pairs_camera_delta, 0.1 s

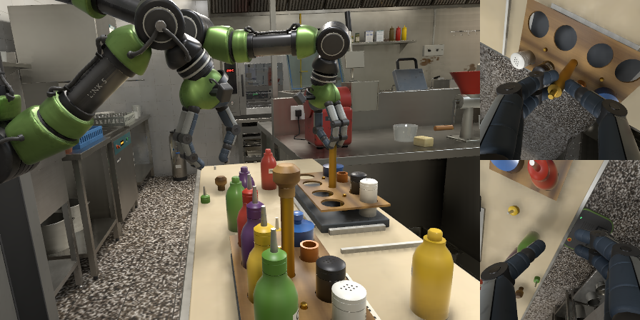R -53 -6 607, 5 97 23, -82 17 -55, 38, tips 0 -28 145, 12 27 147, -12 26 146. L 222 -42 821, 17 98 -5, -36 11 92, 7, tips 0 14 144, 12 -10 146, -12 -12 146. Base. Camera 1238, -5 -97 -23

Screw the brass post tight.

R: position x=+0 y=+0 z=+0 thumb thumb_x=+0 thumb_y=+0 thumb_z=+0 index index_x=+0 index_y=+0 index_z=+0 middle middle_x=+0 middle_y=+0 middle_z=+1 | L: position x=+3 y=-1 z=+1 rotation rx=+3.3 ry=+40.4 rz=+8.8 grip=-7 thumb thumb_x=+0 thumb_y=-14 thumb_z=-6 index index_x=+0 index_y=+9 index_z=-4 middle middle_x=+0 middle_y=+9 middle_z=-3 | base forward=+0 left=+0 turn_left=+0.0
